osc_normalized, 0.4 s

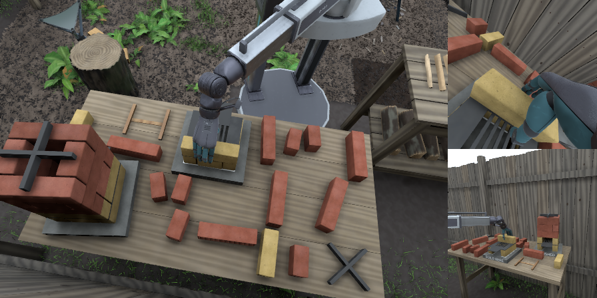R 544 -584 157, -1 1 -100, 94 -35 -2, 78, tips 7 2 121, 21 95 122, 4 95 123, -13 96 119, -28 94 102. Base. Camera 948 -651 990, -42 12 -90, 19 98 4

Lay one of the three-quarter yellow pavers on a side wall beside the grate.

[0.001, 0.007, 0.140, 0.000, 0.000, 0.000, -0.52, 0.048, 0.014, 0.005, 0.000, -0.031, 0.005, 0.001, -0.023, 0.001, -0.002, -0.031, 0.003, -0.001, -0.020, 0.006, 0.000, 0.000, 0.000]
